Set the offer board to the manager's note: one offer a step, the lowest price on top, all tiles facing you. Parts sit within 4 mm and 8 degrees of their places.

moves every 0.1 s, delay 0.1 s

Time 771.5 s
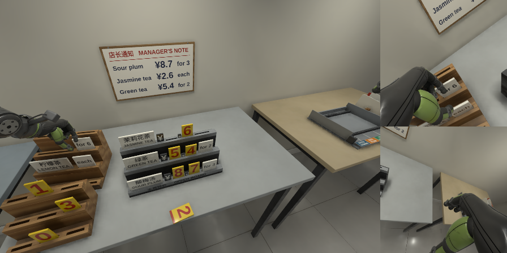C537 R598534314500600499514501599096t515488623i521606624m504606625r487607622l472604602e630529239 L391599355513599508518505402015t515474624i515432626m506456574r490460566l478461559e369556253 E509537

L501507499t500496500i500506500
L502519499501500500500t500496500i500506500
L502528499t500496500i501507500
L501532499t500496500i501506500
L500528499t500496500i501507500
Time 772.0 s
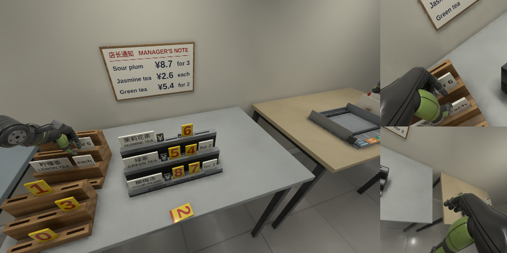C537 R598533314500600499514501599096t515488623i521606624m504606625r487607622l472604602e630529239 L391610355513599509518506402005t515468624i516441626m506456574r490460566l478461559e369556253 E509537

L500521498t500496500i501506500
L500512499t500496500i501507499
L501506499t500496500
L501502499t500498499
Lt501494498i501507498m500500498r500500498l501500499
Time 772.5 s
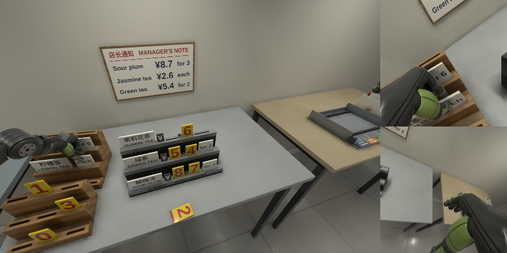C537 R598533314500600499514501599096t515488623i521606624m504606625r487607622l472604602e630529239 L391617355513599509518506402000t515465625i517447626m506456574r490460566l478461559e369556254 E509537

Lt501493497i501508497m500500497r500500497l501500497
Lt501492498i501508497m500500497
L500496499m500500497r500500497l500500497
L500492499t501493498m500500497r500500497
L500487499m500500497l500499498
